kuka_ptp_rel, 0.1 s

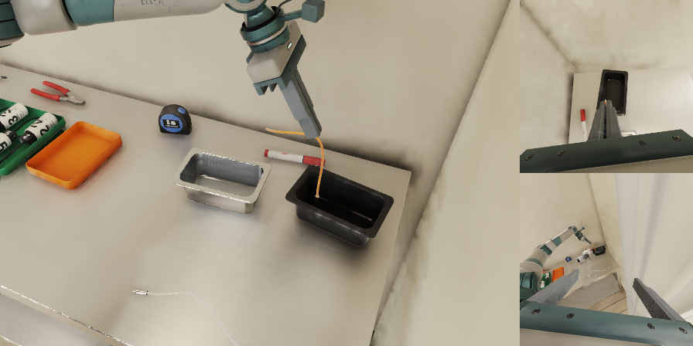R joints 105 32 -57 136 -83 66 65, 375 57 625, 20 76 -62, 83 -47 -31, 128. L joints -29 71 38 70 -96 67 -28, 421 866 193, 44 5 -90, 10 -100 0, 1. Torso joints 888. Camera 563 323 650, -28 64 -71, 92 39 -2

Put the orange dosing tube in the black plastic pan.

L: PTP_REL {A1 2.90, A2 0.45, A3 -4.53, A4 -0.32, A5 -0.08, A6 -2.31, A7 1.30}
L: GRIP(0.1)
